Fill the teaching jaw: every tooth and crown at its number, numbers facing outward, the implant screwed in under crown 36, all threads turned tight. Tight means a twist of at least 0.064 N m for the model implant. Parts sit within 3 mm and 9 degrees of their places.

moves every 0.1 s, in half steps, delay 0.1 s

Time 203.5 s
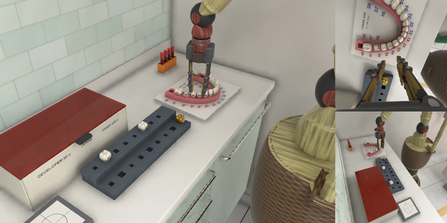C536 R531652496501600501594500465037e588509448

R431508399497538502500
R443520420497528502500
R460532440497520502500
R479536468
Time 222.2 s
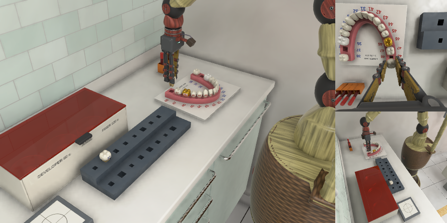C536 R509652522500600500445500416027e571520464

R502526499
R502522499
R503518501
R503520501
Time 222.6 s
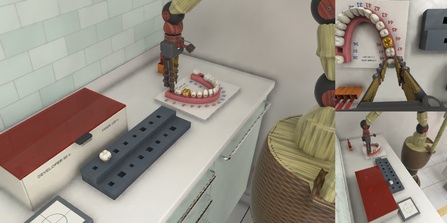C536 R508658522500600500445500416027e570523466

R503526498
R503526498
R502520499
R503510501
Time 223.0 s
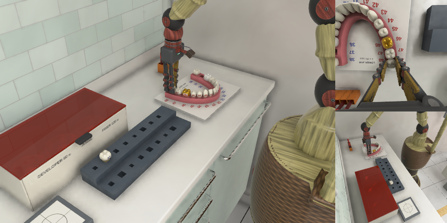C536 R509664522500600500445500416027e568525467

R502504499
hold
hold
R503500501
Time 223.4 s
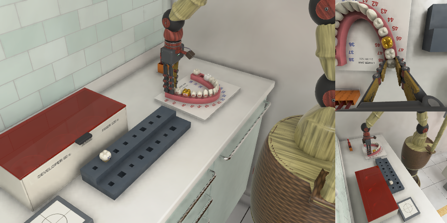C536 R508664522500600500445500416027e567526468

R503498501500500500510
hold
hold
hold
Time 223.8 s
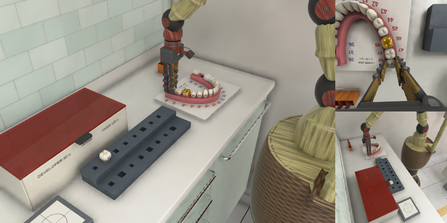C536 R508664522500600500445500416027e567526468

hold
R503496498
hold
hold
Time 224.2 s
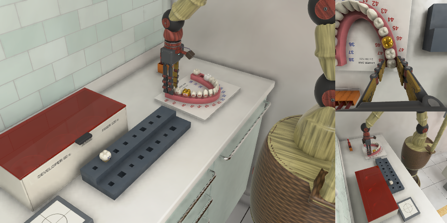C536 R509664522500600500445500416037e567526468

hold
hold
R502476499
R500452496500498500505
R491432473501488502500
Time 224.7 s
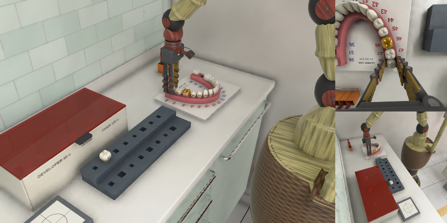C536 R509663522500600500445500416037e568525467

R482432441502476503500
R466450406503464505500
R455472385501454506500
R451490373501448506500
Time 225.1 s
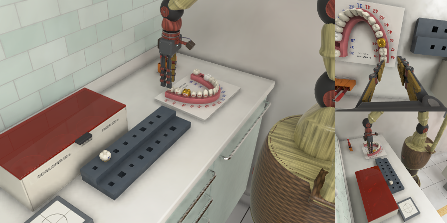C536 R505651512497600502458501409042e572517458

R451496373501444509500
R451498371499442510500
R452498372499438510500
R452496372497436511500
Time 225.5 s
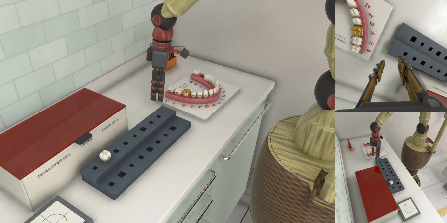C536 R494650486492600501495501400042e572514446

R454498371496436509500
R451496373494438510500
R450498372493440509500
R448498373492442510500
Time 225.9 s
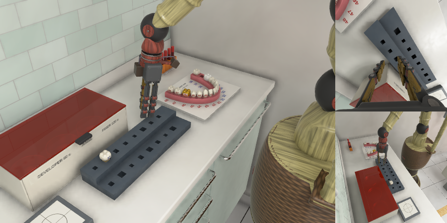C536 R484650460486599495539501408042e570514437

R446498376492444510500
R438496388492450507500
R434496400494456506500
R433498421493466504500
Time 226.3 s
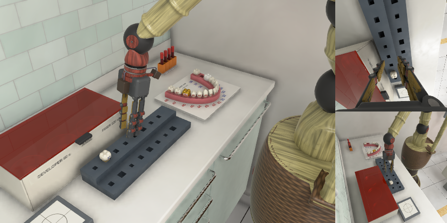C536 R472650435485598486571501429042e563516430

R439504443493476504500
R458514469495488503500
R483522487
R498516497
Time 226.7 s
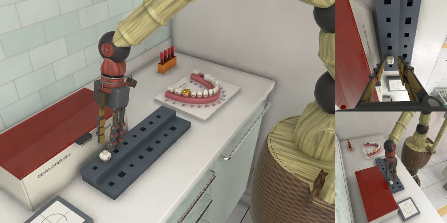C536 R459651422487597481582500443042e554522427

hold
hold
hold
hold
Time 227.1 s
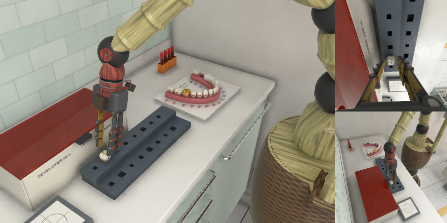C536 R459654422486597480582500443042e553523427

hold
hold
R504496502
hold
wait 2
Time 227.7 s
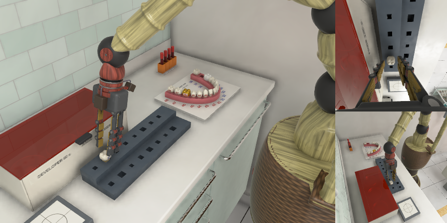C536 R459654422486597480582500443042e553523427

hold
hold
hold
hold
hold
hold
R504496500
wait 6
R500508500
R498520497
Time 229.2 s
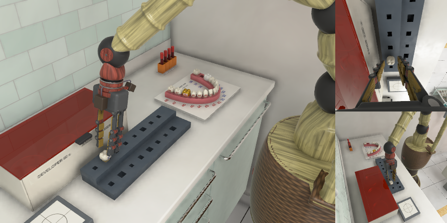C536 R459654422486597480582500443042e553523427

R498526497
R498520497
R501510497
hold
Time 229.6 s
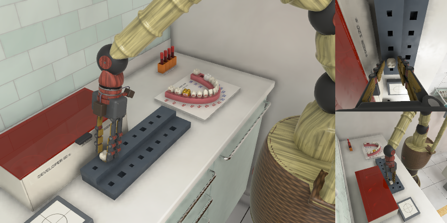C536 R458659421487597480582500443042e550526427

hold
R503494501500498500460
R503496501500498500460
R503496501500500500460
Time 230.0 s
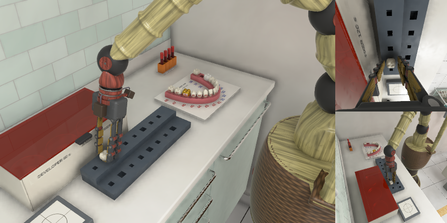C536 R458659421487597480583500444042e550526427

hold
R503496501501500502462
hold
hold
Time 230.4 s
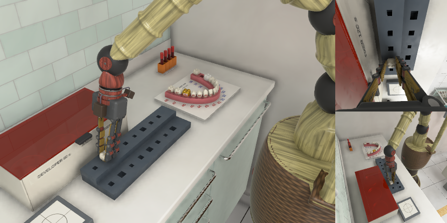C536 R458659421486597480583500444029e550526427

hold
hold
hold
hold
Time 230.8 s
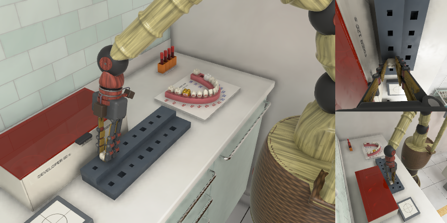C536 R458659421486597480583500444028e550526427

hold
R505476504
R510452508500504500500
R511422514500518500500
R518404522499536498500
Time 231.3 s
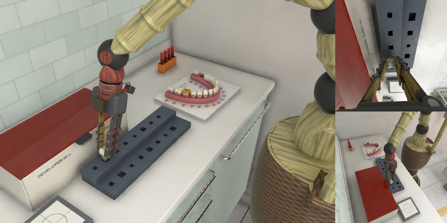C536 R458654422486597481581501442028e552524427

R525390534500556500500
R533388548500570500500
R545402569499582498500
R553422585499588498500
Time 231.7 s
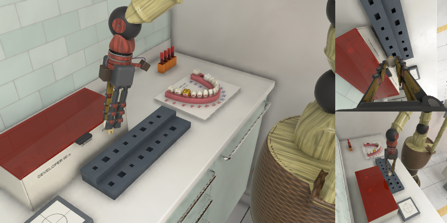C536 R463633429478597488551501414028e567513427

R557454596499590498500
R560478602499590498500
R562494601501592497500
R561498596502592499500
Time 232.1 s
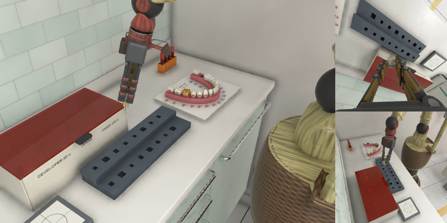C536 R475624449475597501491499400028e581506428

R559498593502590499500
R558498591502590499500
R556498590501592497500
R557500589501592497500
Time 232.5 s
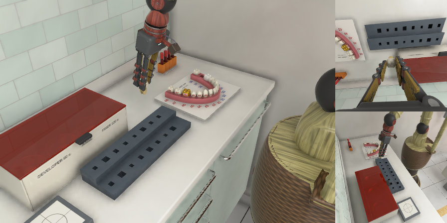C536 R486624467481597516433499426028e587504430

R557500589502592499500
R556498588502592499500
R557498585502592499500
R557498585500590500500
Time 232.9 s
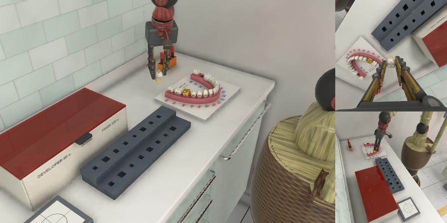C536 R497624485495597523402499481028e586505433

R557498585500590500500
R556498588501592497500
R556500588501592497500
R556500588502590499500
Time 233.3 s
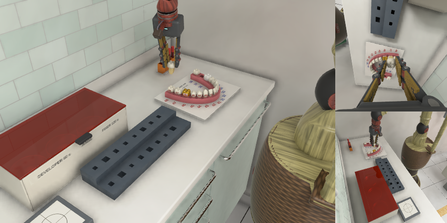C536 R508624502510597521410500543028e583507440

R558498586500590500500
R561498587500590500500
R561500592500590500500
R562500593502590499500
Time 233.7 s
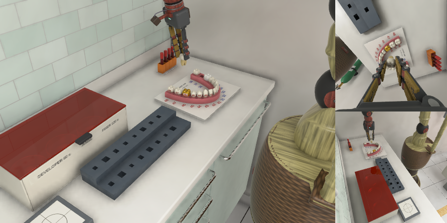C536 R520624519521597511453500588028e580511450

R561498596501590497500
R565500599502590499500
R566512600500588500500
R565528599500586500500
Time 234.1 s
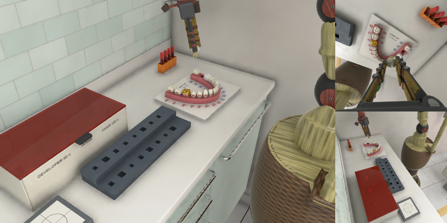C536 R532625539524597496516500599028e579516465

R552556581500578500500
R536580558502568499500
R519584528502552499500
R508574509504536500500
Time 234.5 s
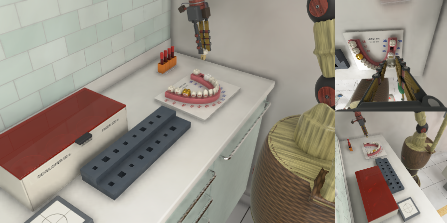C536 R542638555518597483564501577028e580526482

R502554499503518501500
R501536495503506501500
R500516496
R501504497
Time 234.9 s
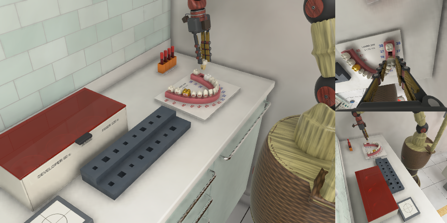C536 R543649556516597482573500568028e579531487

hold
hold
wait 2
R499496494
R498496492
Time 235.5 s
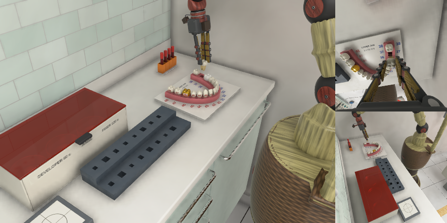C536 R543649556516597483573500568028e579532487

hold
hold
hold
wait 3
R500502496
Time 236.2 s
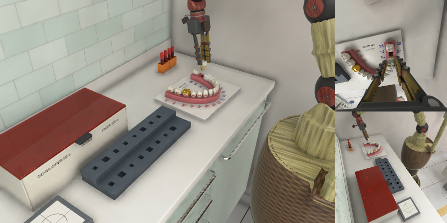C536 R542649555516597483573500568028e579532487

R501508495
R501514495
R501518497
R501520497
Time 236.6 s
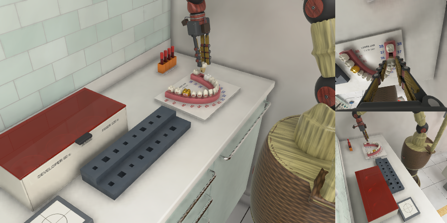C536 R542652555516597483573500568028e578532488

R501522497
R501520497
R501518497
R501522497
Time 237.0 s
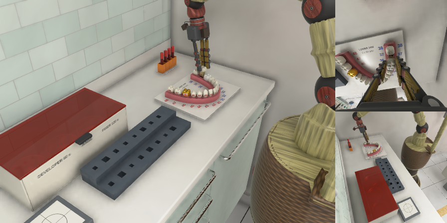C536 R542657555516597482573500568028e577535489

R502526496
R502524496
R501516497
R501508497
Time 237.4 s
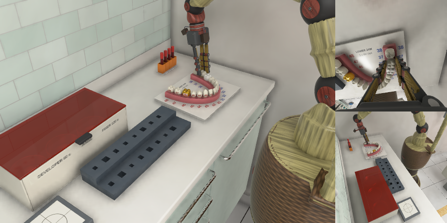C536 R542662555516597482573500568028e577537491

R501504497
Re489506513
hold
hold
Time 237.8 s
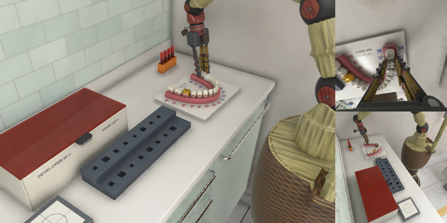C536 R542663555516597482573500568028e576538491

hold
R501500497
R501496497500500500510
hold
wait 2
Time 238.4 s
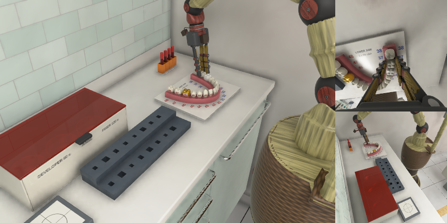C536 R542663555517597482573500568028e576538492

hold
hold
hold
hold
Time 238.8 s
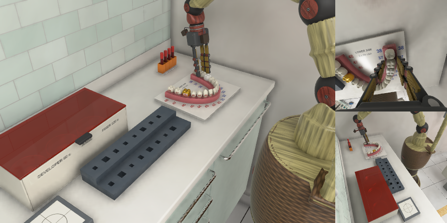C536 R542663555517597482573500568038e576537491

R500476496
R501452495501500502540
R503424494501500502540
R509410488500500500540
R513398478499500498540
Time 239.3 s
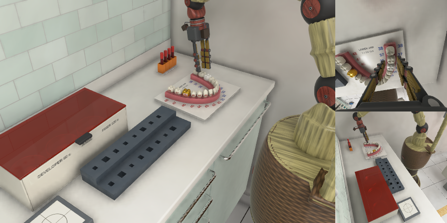C536 R542655555516597483573500568038e578533488

R517398469499500498540
R517410467500500500539
R518426468
R515446475
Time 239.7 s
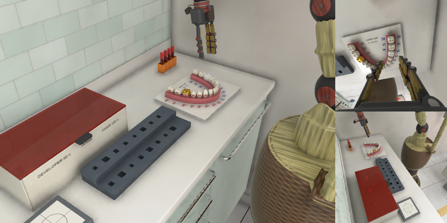C536 R545635550516597483573500568055e583522479

R510464482
R506482490
hold
hold
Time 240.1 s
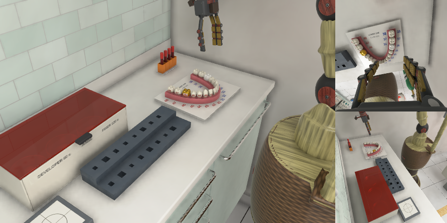C536 R547628546516597483573500568079e586518475

hold
hold
hold
hold
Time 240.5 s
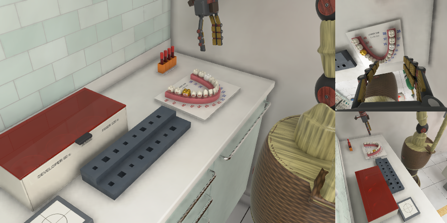C536 R548628546516597482573500568079e586518475

hold
hold
hold
hold
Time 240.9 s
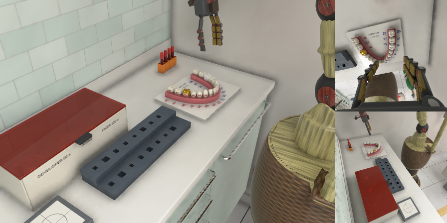C536 R548628546516597482573500568079e586518475

hold
hold
hold
hold
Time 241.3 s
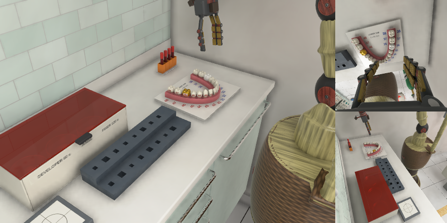C536 R548628546516597482573500568079e586518475

done
